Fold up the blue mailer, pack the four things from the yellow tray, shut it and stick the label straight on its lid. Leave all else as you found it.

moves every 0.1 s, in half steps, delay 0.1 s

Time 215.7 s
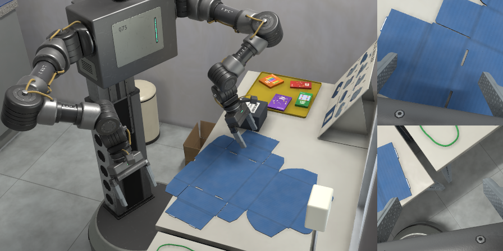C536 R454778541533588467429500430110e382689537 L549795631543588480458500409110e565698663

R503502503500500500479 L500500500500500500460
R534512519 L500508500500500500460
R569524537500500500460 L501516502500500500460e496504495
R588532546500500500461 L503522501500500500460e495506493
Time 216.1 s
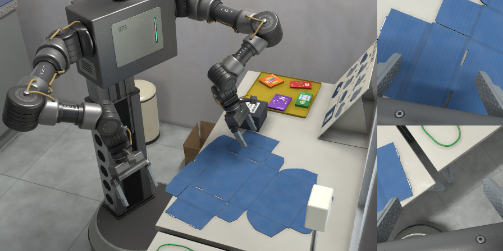C536 R456779542533588467429500430108e385690537 L549795631543588480458500409092e565699663

R590532547498500501460 L505522502500500500460e499510498
R586530547500500500469 L501520502500500500460
R584528548500500500463 L499518503500500500460
R584530548 L498518501500500500461
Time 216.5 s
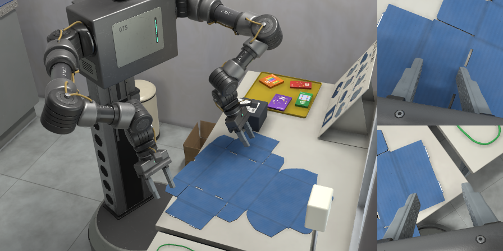C536 R475786551533588467429500429050e411694539 L549800631543588480458500409039e564701662

R586530547500498500473e599524537 L499520503
R587530545e593522544 L501520502
R583534546500500500486 L503518501
R561554534 L501516502
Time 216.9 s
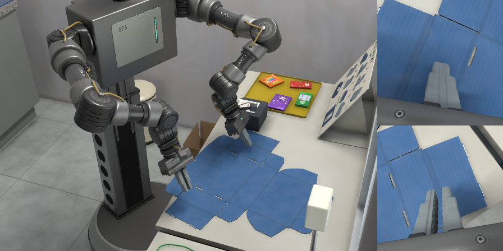C536 R494793561533589467430500429008e432699546 L549804631543588480458500409000e564704662

R539572523499500498500 L498516501
R516566508 L497516499
R503546501 L499516498
R497532497 L500516500
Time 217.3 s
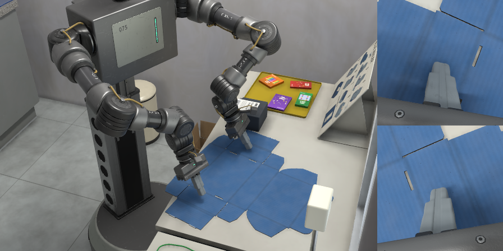C536 R503805566533588467429500429000e442710553 L549808632543588480458500409000e564707663

R498524501 L501514502
R500514500 L498510501
hold
hold
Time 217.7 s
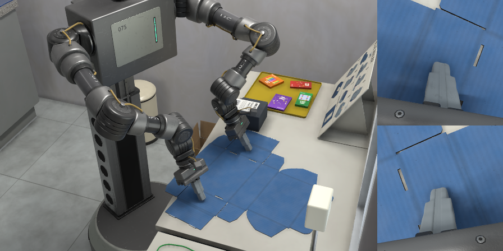C536 R503809566534588466429500429000e441713554 L549809631543588480458500409000e563709663

R500516500 L500514500
R499518498 L497518499
R491520482 L491518482
R484520466 L482518466
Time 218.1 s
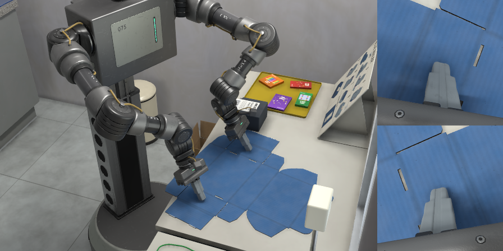C536 R503809566534588466429500429000e441713554 L549809631544587480458500409000e563709663

R478520451 L474518452
R476520447e474492483 L473520450
R476520447e474494485 L475520450
R479520453 L478520455
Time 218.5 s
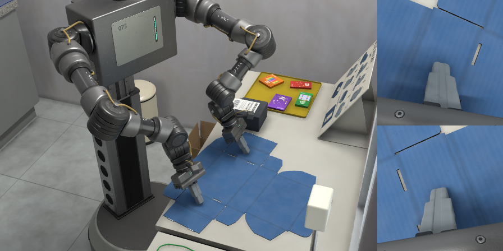C536 R500809561535588467430501429000e436712550 L546809626544587481458501409000e559710658

R485520467 L485520469
R491520478
L497520488
R497520488 L499518492
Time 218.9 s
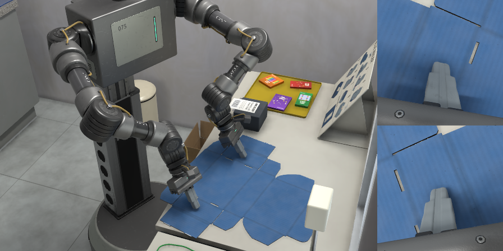C536 R498809556535588467430501429000e432711548 L543809621544588481458501409000e556710654

hold
R492506497504502500510 L496508484500502506540
R484480513515508494509 L489486468505506511540
R473464541528516484522 L481474447507510517540e501462493
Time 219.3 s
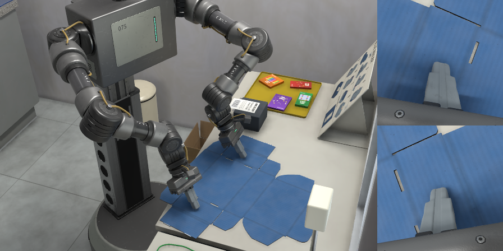C536 R497809556535588467429502429000e432711548 L543809621543588481458501409000e556710655

R460464572541524473500 L472476431510516520540
R450478596550528464530 L465490430512518523540
R450486600554530463500e380546480 L465500430512518523528
R451490598556532462526 L475510443509514518500
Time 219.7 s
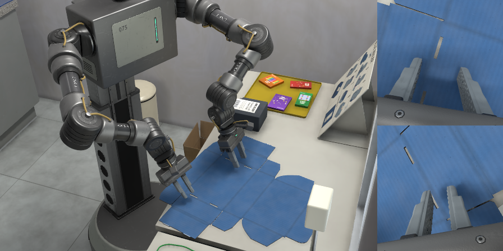C536 R490803569547587485422532445027e415713542 L538806608529594484449501414056e555705652

R451490598556532462500 L489522468504508509500
R455496587548528465508 L496528491
R465510568538520472500 L498530501
R481530549526514479500 L499526503
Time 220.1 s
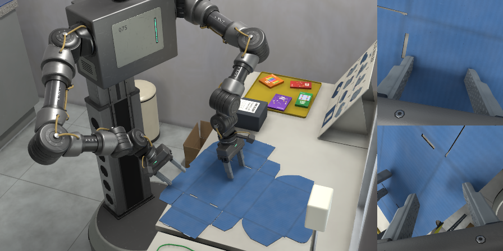C536 R481801589566575503427566481060e390727543 L534809600520597486443500418070e551707649

R501548523
R519546505
R536520492501500497500
R539490489e531490492
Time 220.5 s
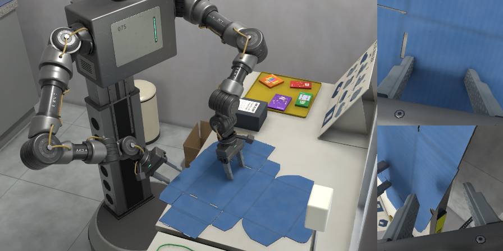C536 R479809595573568507433574493060e383739550 L534810600521597486443500418069e551708649

R527466487
R521458487499504503500
R530458479500514506500
R539464473501524513496
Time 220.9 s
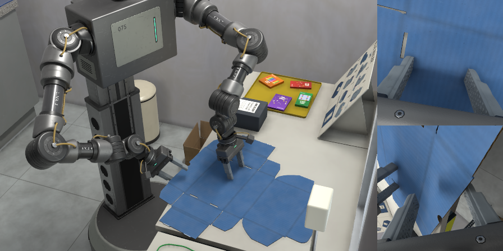C536 R484804594574567506433574494061e388735547 L534810600521597486444500417069e551708649

R544468471501534519500
R544474469502538525500
R543480467503538529495
R541486464504536531493e647424512
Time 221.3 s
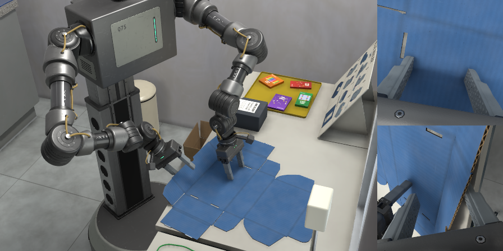C536 R491798589564576493425565511058e404727544 L534810600521597486444500417069e551708649

R541494462506536532500e633432524
R545500458508538531497
R542510459511534526500
R537516463513528521500
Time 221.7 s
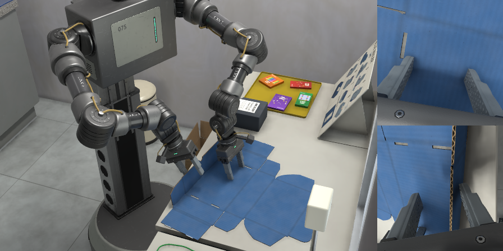C536 R498797582543589484418546534051e431714548 L534810599521597485444500417069e551708649

R532522468516520513500
R529526471517516506500
R520520479512510502500
R507512491504504500497
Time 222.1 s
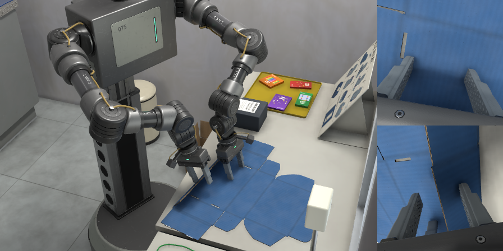C536 R505800577530595489421532552051e436714551 L534810599521597486444500417069e551708649

R486506508501500497500
R466506522501498493496
R453506532503496492500
R450506536505496491494 L500518506
